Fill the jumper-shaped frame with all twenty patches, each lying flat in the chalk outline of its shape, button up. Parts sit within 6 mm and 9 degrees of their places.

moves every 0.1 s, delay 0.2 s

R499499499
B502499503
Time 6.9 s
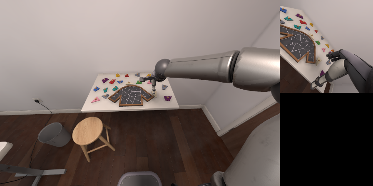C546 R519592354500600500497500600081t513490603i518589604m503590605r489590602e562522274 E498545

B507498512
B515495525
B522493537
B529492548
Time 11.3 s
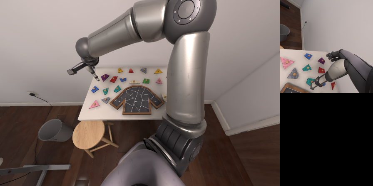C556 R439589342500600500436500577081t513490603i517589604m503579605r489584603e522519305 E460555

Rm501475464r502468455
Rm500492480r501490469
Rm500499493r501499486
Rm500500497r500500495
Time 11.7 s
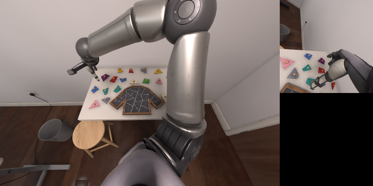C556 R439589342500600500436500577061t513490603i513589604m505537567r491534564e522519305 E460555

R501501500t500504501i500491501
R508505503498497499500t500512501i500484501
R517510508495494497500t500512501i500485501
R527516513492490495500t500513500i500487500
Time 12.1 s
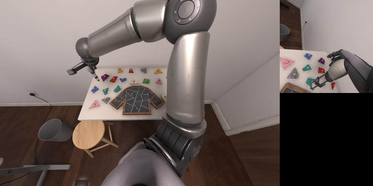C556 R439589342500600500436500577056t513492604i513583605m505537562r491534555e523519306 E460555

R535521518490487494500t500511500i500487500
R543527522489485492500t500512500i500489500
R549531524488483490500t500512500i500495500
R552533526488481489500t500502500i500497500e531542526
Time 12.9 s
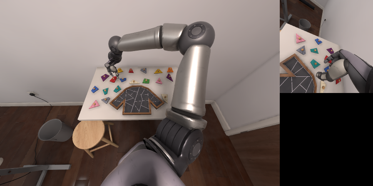C556 R469607356524595479417531546014t513519604i513554604m505537561r491534555e542540322 E460555

R539525518493486489500
R531519514495489491500t499497501
R523514510497491493500
R514508506
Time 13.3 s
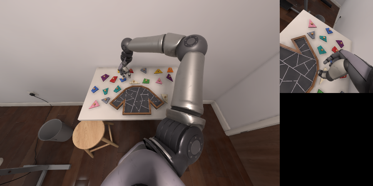C556 R484617363540588475415546527017t513519604i513560605m505537562r491534556e542547325 E460555

hold
hold
hold
hold
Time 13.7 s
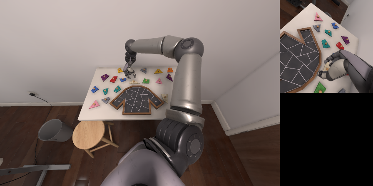C556 R487619365544587476416549522018t512518605i513560605m505537562r491534556e542548326 E460555

hold
hold
R499498498
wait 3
R500499501502505504500
R501499505505511508500
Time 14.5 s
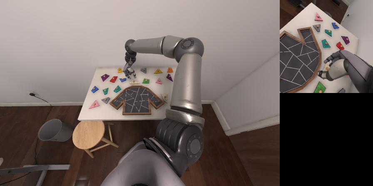C556 R487619365544587476416549522018t512518605i513560605m505537562r491534556e542548326 E460555

R502500509507519511500
R503502512509525512500e525505494
R503505516510531511500e522503493
R503508519511536510500e517499493
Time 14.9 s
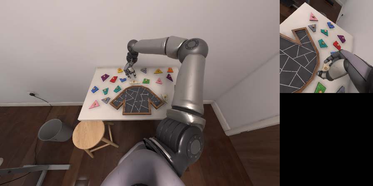C556 R487619367530592476417538541018t512518605i513560605m505537562r491534556e549549324 E460555

R502511521512540509500e507492494
R502515520513541508500e496485495
R502522519514539506500e482481498
R502528517515536505500e469480501
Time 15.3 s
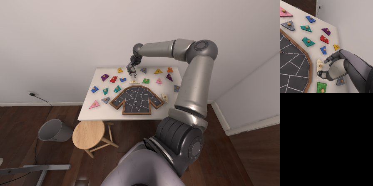C556 R488622374513597479436524573018t512518605i513560605m505537562r491534556e552547322 E460555

R501533512515528504500e466487504
R500534507514520503500e473501508
R499531504510512502500e484511509
R499525502506507502500e491515509
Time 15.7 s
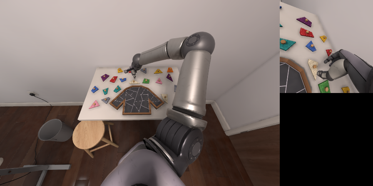C556 R488632380502600493469507595018t512518605i513560605m505537562r491534556e542543323 E460555

R499515501
R499507500
hold
hold
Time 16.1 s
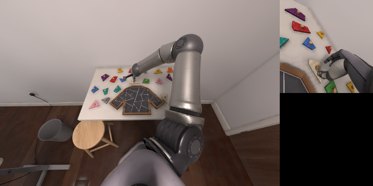C556 R488640381500600499476501597018t512518605i513560605m505537562r491534556e540546325 E460555

R500499499
hold
R500504500t500507500i500496500
R500513501
R499518501t500507500i500495500
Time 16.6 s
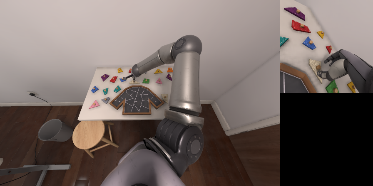C556 R488642381500600500477500597014t512521605i513559605m505537562r491534556e539547326 E460555

R499517500t500506500i500495500
R500510499t500506500i500495500
R500504499t500506500i500495500
Rt500506499i500495500
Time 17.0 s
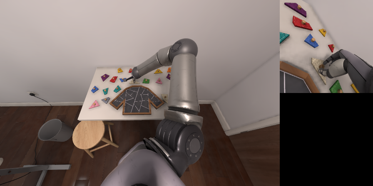C556 R488647381500600500477500597005t512528605i513554605m505537562r491534556e538550327 E460555

R500501499t500503499i500498500
R500496499t501507498i501494498m500500499r500500498
R500488499m500500497
R498477497500498500500t501508498i501492498r500500497
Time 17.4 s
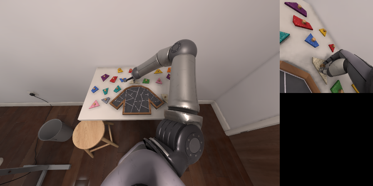C556 R488646381500600500477500597002t512530605i513552606m505537561r491534555e538550327 E460555

R496467493500493500500i501493498m500500497
R493464487500484500500m500500497r500500498
R489466479500474500500
R485474472500465500500m500500498r500500498
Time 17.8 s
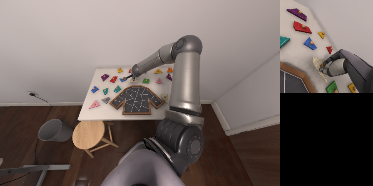C556 R487638380500600500469500595002t513530605i513552606m505537558r491534552e541544324 E460555

R482485467500459500500
R481493466500456500500
R481496466501455500500r500501499e436466482
R480496466501455500500e443478485
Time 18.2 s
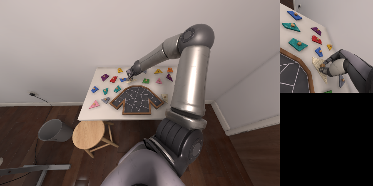C556 R481632370500600499431501573002t513530605i513552605m505537556r491534551e536534319 E460555

R481498464500455500500
R482502464499455500500
R483506465499456500500
R483511468499461500500
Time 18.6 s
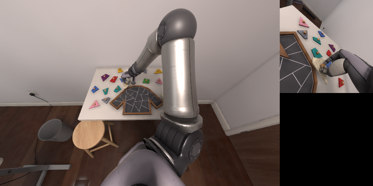C556 R474631357500600501402500522002t513530605i513552605m505537556r491535550e520528315 E460555

R486517473499467500500
R490520480499476500500e491517511
R494521487500484500500
R496517493
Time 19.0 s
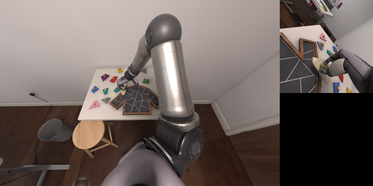C556 R471636349500600500401500488002t513530605i513552605m505537556r491535550e515532317 E460555

R498510496
R499504498500499500500
hold
hold
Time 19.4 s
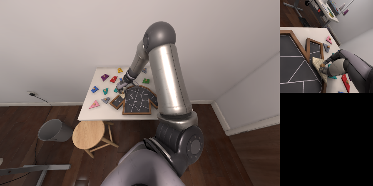C556 R470641348500600500402500480002t513530605i513552605m505537556r491535550e514536320 E460555

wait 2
R501502499
R502504499500501500500
R502505499
R501505499
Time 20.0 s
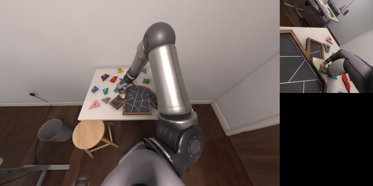C556 R470641348500600500402500481002t513530605i513552605m505537556r491535550e514536320 E460555

R500505499
R499504499
R499504499
R500505499
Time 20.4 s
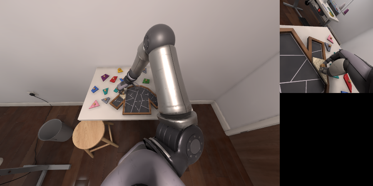C556 R470644348500600500402500481002t513530605i513552605m505537556r491535550e514538321 E460555

hold
hold
hold
R499499499t501506499i501495499
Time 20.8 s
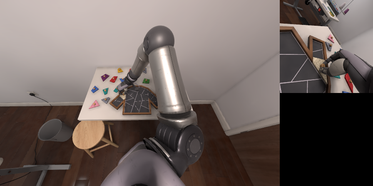C556 R470645348500600500402500481002t513530605i513552605m505537556r491535550e514539322 E460555

R499498499t500502500i500498500
R499495499t500499500i500501500
R499491499t500498500i500502500
R498485500t500497499i500503499
R495480500500502500500t500496500i500504500
R485478503500505500500t500489500i499508500m500500502r500499502
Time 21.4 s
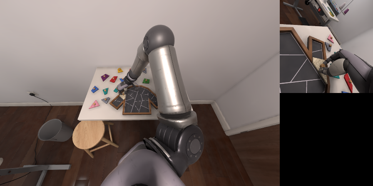C556 R470642348500600500402500481005t512528605i513554606m505537556r491535550e514537320 E460555

R472479505500509500500t500491500i499505500r500499504e487490490
R457482510500513500500t500494499i500503500r500499504
R446487513500516500500m500500502r500500503
R438492514500519500500r500500502
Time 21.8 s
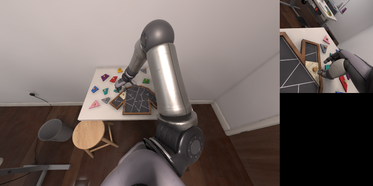C556 R462636350500600499400500490018t512518605i512561605m505537558r491534553e509534317 E460555

R434496515501520500500m500500502
R433498515501521501500m500500502
R433499515501521501500e453525485
R435502515501520501500m500500502
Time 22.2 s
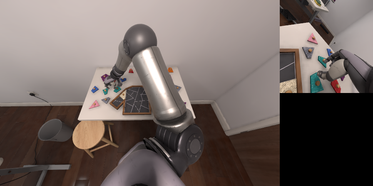C556 R444634355501600499400501509018t512518604i513561606m505537560r491534555e494537312 E460555

R438505514501519501500
R445509512501517501500
R454512509500514501500
R466515506500510500500
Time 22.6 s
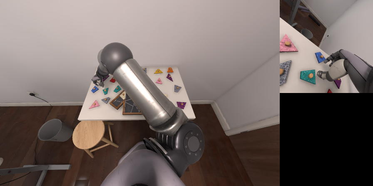C556 R423635360500600500405501532018t512518604i513561606m505537562r491534555e479549306 E460555

R478515504501506500500
R489511501
hold
hold
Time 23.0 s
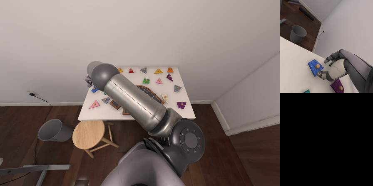C556 R412640362500600499410501543018t512518604i513561606m505537562r491534555e473560304 E460555

hold
hold
R500499500
R500504500t500504500i500494500
R500513500
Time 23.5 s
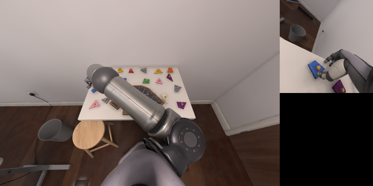C556 R411641363500600500410500543018t512518604i513561606m505537562r491534555e473560304 E460555

R500517500t500504500i500494499
R500516500t500504500i500493499
R500509500t500504500i500495500
R500504499
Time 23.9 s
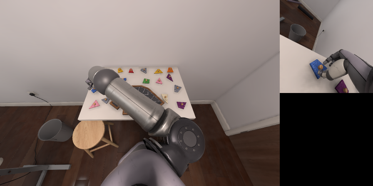C556 R411646363500600500410500543010t513523604i513554605m505537562r491534555e473564305 E460555

Rt500504500i500496500
Rt500504500i501495500
R501496499t500502500i501494500
R501488498t501503499i501496498
